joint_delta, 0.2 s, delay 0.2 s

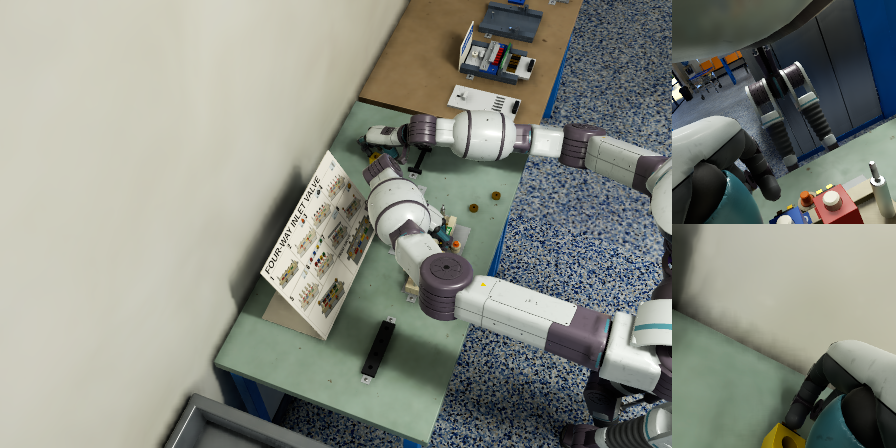R joints 66 39 -41 76 26 -58 39, 926 -387 19, 18 -5 -98, 96 -21 19, 17, tips 24 32 133, 26 83 135, 9 56 78. L joints 105 1 -104 55 129 -110 -122, 650 -90 83, -18 15 -97, 98 0 -19, 25, tips 25 -27 133, 25 -89 136, 8 -55 88. Torso joints 503. Base. Camera 334 975 1772, 28 -50 -82, -91 -40 -7

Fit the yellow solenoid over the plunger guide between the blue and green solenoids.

R500499499500499500500485t500506498i501494498m500500500 L524601525653549623652501t500500500i500500500m500500504 B500500500
